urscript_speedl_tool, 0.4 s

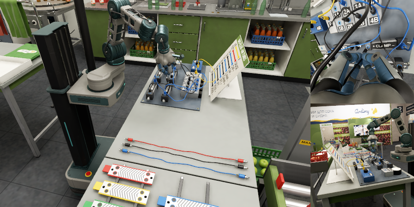R 69 592 1143, 15 93 33, -92 26 -30, 3, tips 0 -12 159, 10 0 160, 0 10 160, -8 0 160. Base. Camera 1584, 0 59 81, 100 1 0

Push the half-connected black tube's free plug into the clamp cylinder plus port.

speedl(in_tool([-0.004, 0.005, -0.016, 0.00, 0.00, 0.00]), a=5)
rq_move(255)
set_thumb([0.000, 0.000, 0.000])
set_index([0.000, 0.000, 0.000])
set_middle([0.000, 0.000, 0.000])
set_ring([0.000, 0.000, 0.000])
set_base([0.000, 0.000, 0.000])
